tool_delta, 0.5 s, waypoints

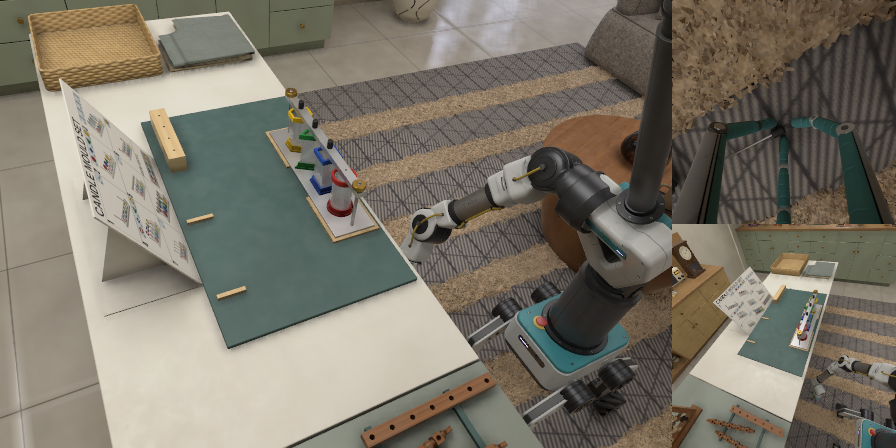R 359 1647 810, 0 100 0, -84 0 54, 27, tips 0 -20 199, 17 10 199, -18 10 199. Base. Camera 1664, 7 73 68, 99 -10 0

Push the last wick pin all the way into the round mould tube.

R499500502500500500485t500509500i493496500m507497500 B500500500
